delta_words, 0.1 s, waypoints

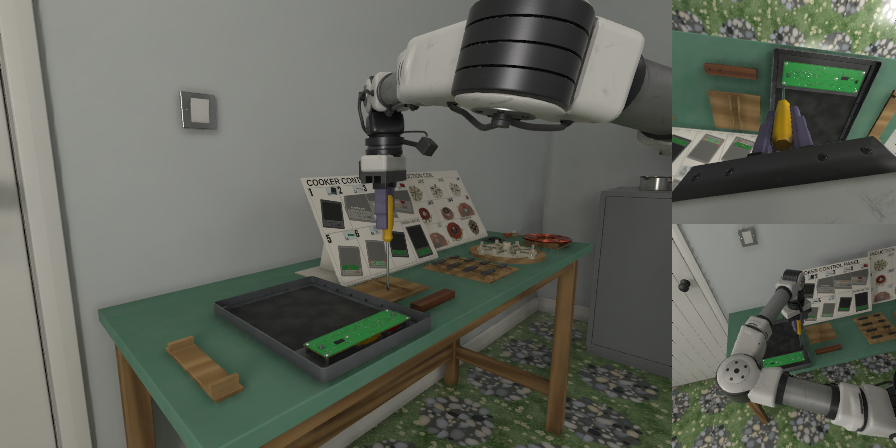R 89 107 680, 1 100 0, -47 1 -88, 19. Base. Camera 299, 0 16 99, 100 2 0

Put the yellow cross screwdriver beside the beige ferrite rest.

R right 5 up 15 away 5 close 9 B500500500
